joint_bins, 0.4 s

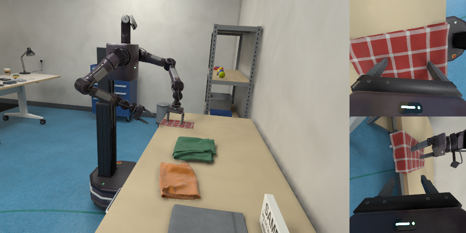R joints -45 40 -43 122 41 -5 -73, 282 -128 850, 85 21 -49, 50 -1 87, 72. L joints 80 2 -116 69 -56 3 54, 469 -39 814, -3 -11 -99, -96 26 0, 110. Torso joints 796. Base. Camera 668 -1842 1417, -11 95 -29, 99 13 6

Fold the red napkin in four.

128 128 127 125 128 134 129 166 143 155 142 180 123 97 160 247 128 128 128 128
